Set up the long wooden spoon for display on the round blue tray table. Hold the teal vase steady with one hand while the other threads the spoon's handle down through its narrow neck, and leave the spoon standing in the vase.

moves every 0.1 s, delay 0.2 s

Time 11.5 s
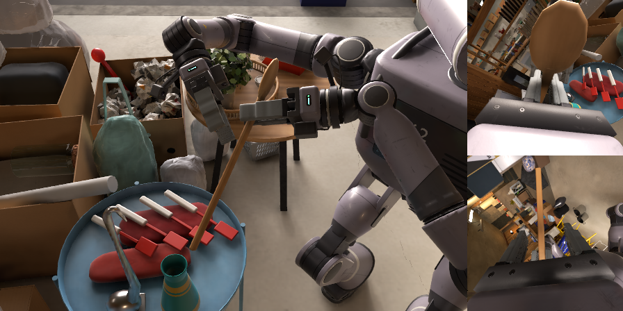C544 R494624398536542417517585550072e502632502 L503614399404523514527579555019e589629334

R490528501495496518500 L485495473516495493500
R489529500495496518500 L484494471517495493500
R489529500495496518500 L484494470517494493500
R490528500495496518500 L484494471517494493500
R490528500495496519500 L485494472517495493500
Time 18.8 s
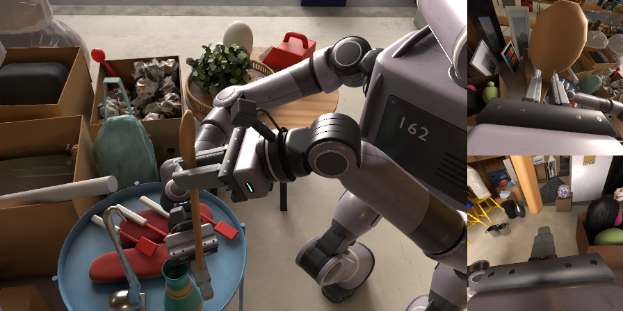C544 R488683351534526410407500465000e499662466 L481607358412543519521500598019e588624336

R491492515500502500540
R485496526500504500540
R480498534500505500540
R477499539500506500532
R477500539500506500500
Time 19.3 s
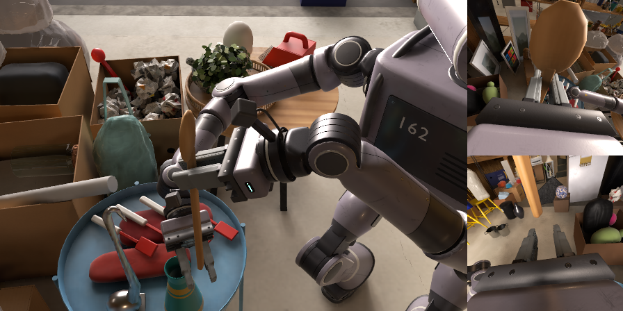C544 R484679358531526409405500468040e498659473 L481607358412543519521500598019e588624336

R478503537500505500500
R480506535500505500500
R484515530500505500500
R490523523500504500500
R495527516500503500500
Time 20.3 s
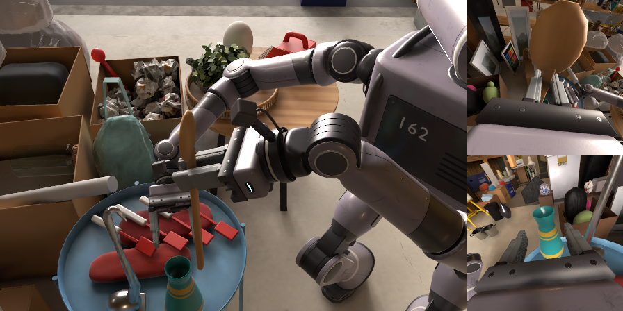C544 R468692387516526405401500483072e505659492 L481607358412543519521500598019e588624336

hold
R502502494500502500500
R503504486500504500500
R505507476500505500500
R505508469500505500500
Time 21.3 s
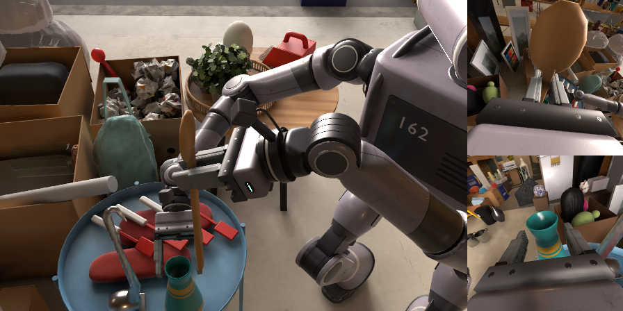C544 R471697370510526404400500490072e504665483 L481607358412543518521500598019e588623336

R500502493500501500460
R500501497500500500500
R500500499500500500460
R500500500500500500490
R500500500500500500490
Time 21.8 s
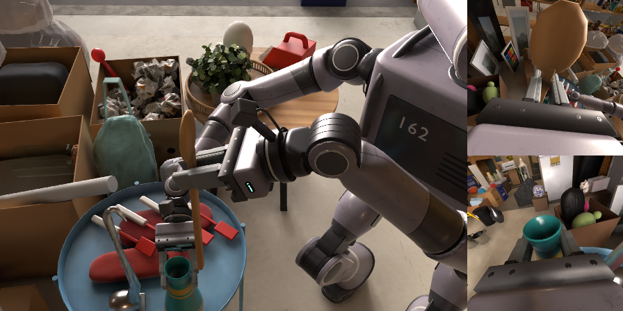C544 R471699365509526404400500491051e503667477 L481607358412543519521500598019e588623336

R500500500500500500490
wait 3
R500497500
R500492500
R500482500
R500474500
R500472499
R502474498499498500500
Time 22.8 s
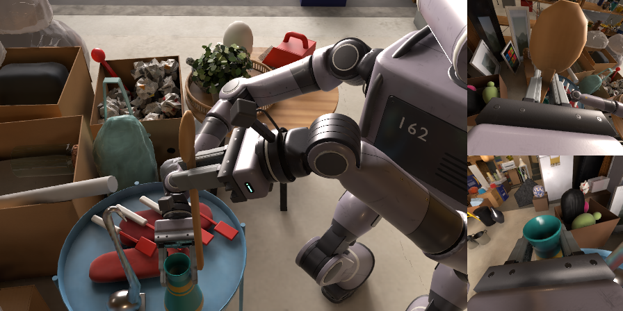C544 R471694365509526404400500491051e503665478 L481607358412543519521500598019e588624336

R508481493499496500500
R515488487500493500500
R523494479500489500500
R527497476499487500500
R527498477499488500500
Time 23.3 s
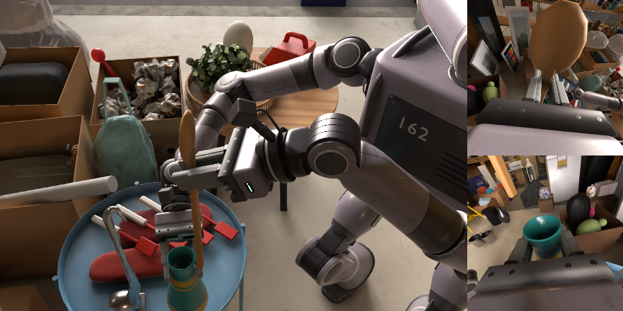C544 R476685361517526405401500483051e500660478 L481607358412543518521500598019e588623336

R521499482500490500500
R513499489500494500500
R507499494500497500500
hold
hold
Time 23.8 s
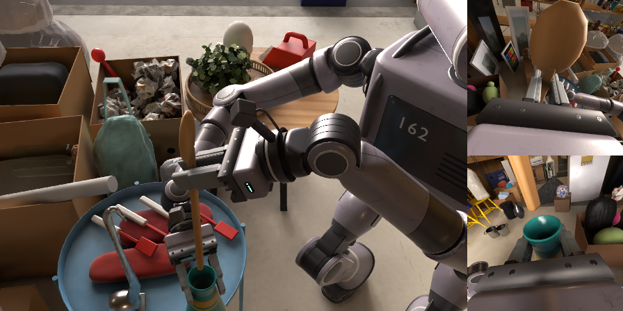C544 R487684351533526409406500466051e499662467 L481607358412543519521500598019e588623336

hold
L501502499
L501505498
L501510497
L502514497
L502520498
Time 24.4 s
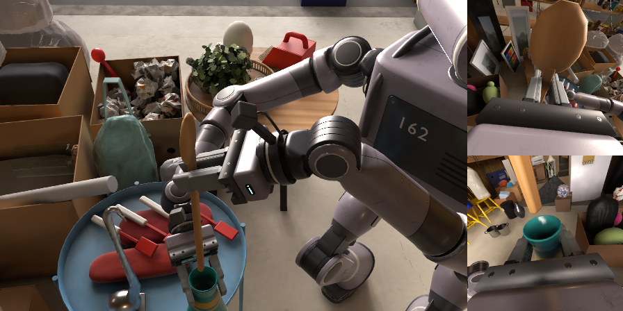C544 R487685351534526410406501465051e499662466 L481608357412543519521500598019e589624336

L501524499
L500527500
L501530500
L501535501
L500539500
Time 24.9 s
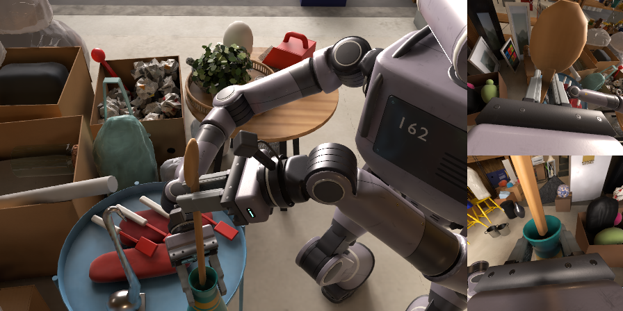C544 R487685351534526409406501465051e499662466 L482619356412543518520500598019e590633333

L500543500
L500544500
L501546501
L501545500
L500542500
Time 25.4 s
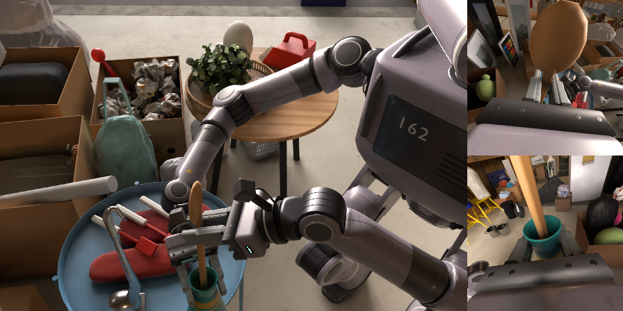C544 R487685351534526409406501465051e499662466 L482641356412543518520500598019e594647331

L500536500
L501527500
L501518500e503511504
L500510500e502507504
L500505500
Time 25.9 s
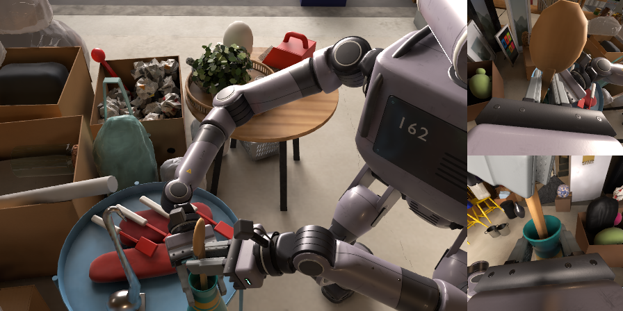C544 R487685351534526409406501465051e499662466 L482662356412543518520501598019e598658332

L500502500
hold
hold
hold
L500499501500500500521
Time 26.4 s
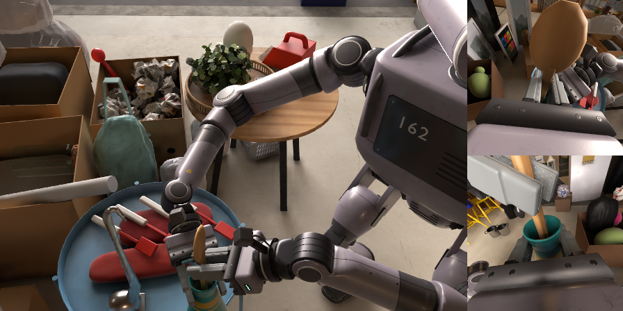C544 R487685351534526409406501465051e499662466 L482665356412543518520501598019e599660334

hold
L501500500
hold
hold
hold
L502500499
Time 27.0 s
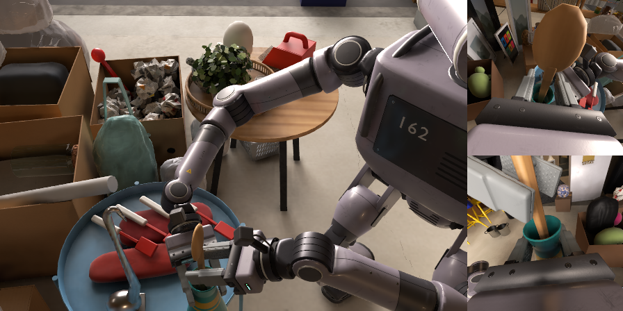C544 R487685351534526410406501465051e499662466 L482665356412543518520501598040e599660334

L506500499
R500498501 L514500497
R499498501 L523499495
R495499504500503501500 L532498491
R488499509500507501500 L538497488
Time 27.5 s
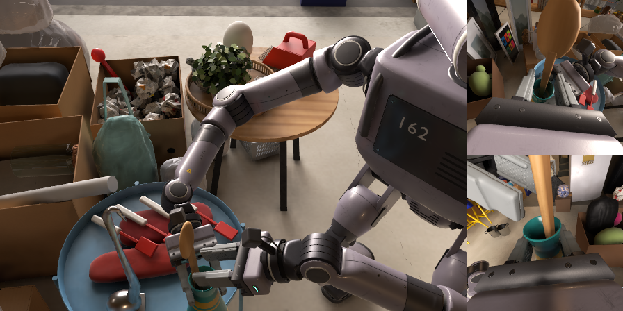C544 R487684351534526409406501465051e499662466 L486665355412543518520501598040e601662332

R480499516500511500500 L543494484
R473499522500515500500 L544491480
R471502524500516500500 L541491480
R474506522500514500500 L534492483501501500500
R480512517500510500500 L524495487
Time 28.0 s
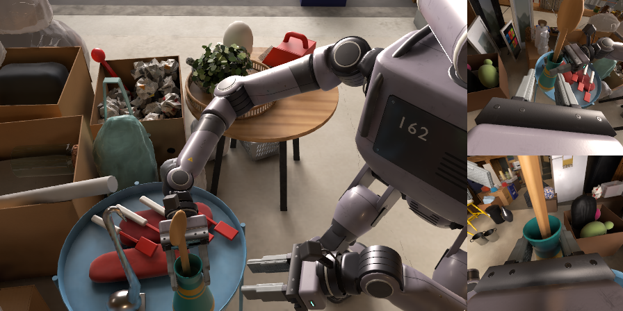C544 R477685359516526405401500484051e499661474 L508662347411543518520501598040e618667321

R487517512500507500500 L514496492
R492521507 L506498497
R496520504
R498517502 L500500500
R500512501e502506497
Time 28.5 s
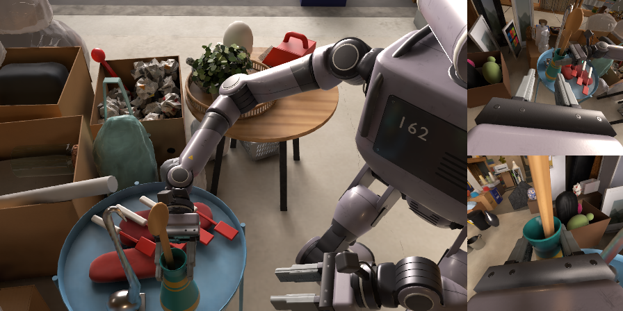C544 R469694366502526403400500498051e502663481 L517660343412543519521500598040e629667315

R500508500e501503498
R500505500e501502499
Re500501499
hold
hold
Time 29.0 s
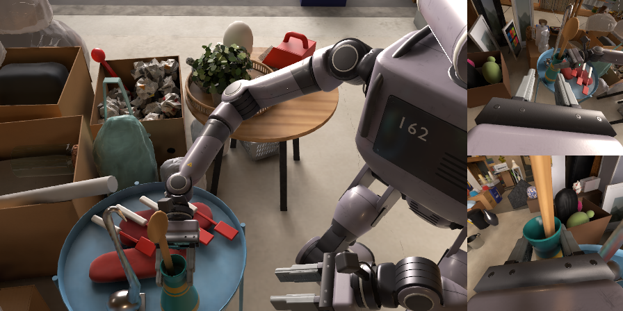C544 R469699366502526403400500498051e504667479 L517660343412543519521500598040e628668315

R500502500500500500517
hold
hold
hold
hold
hold
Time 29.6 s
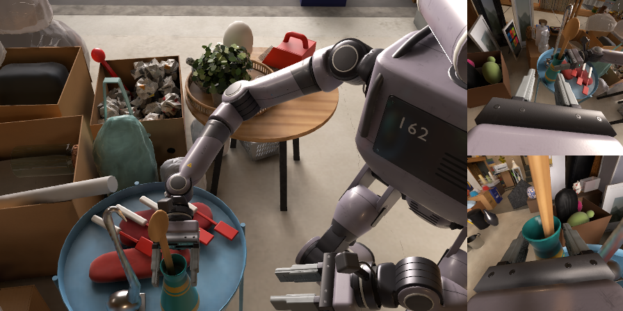C544 R469699366502526403400500498068e504667479 L517660343412543519521500598040e628668315

R500500502500500500504
R500499506
R500499514
R500499522
R499495530
R500490537
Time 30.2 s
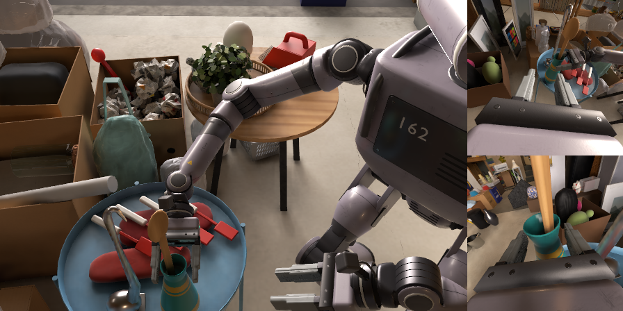C544 R469699369502526403400500498072e505667481 L517660343412543519521500598040e628668315

R500482540
R499475539500500500500
R499474534
R499477528
R500484519
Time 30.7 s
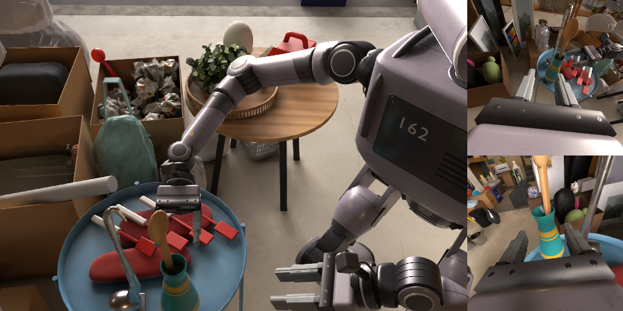C544 R468692388502526403400500498072e507658498 L517660343412543519521500598040e628668315

R500491509
R500497503
hold
hold
hold
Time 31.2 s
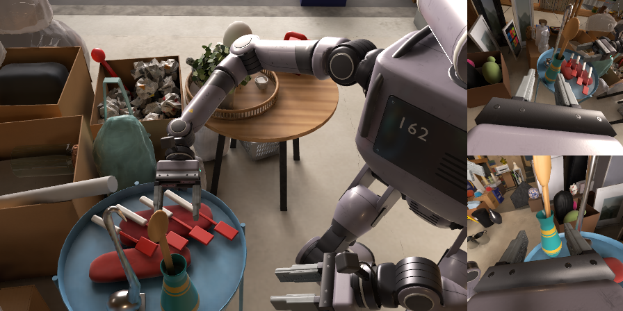C544 R468684397502526403400500498072e509650506 L517660343412543519521500598040e628668315

hold
hold
hold
hold
hold
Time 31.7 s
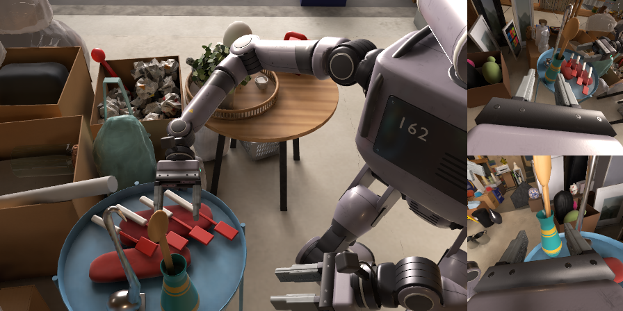C544 R468684397502526403400500498072e509650506 L517660343412543519521500598040e628668315

hold
hold
hold
hold
hold
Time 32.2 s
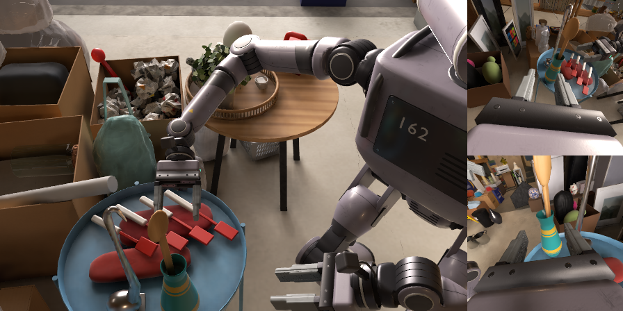C544 R468684397502526403400500498072e509650506 L517660343412543519521500598040e628668315

done
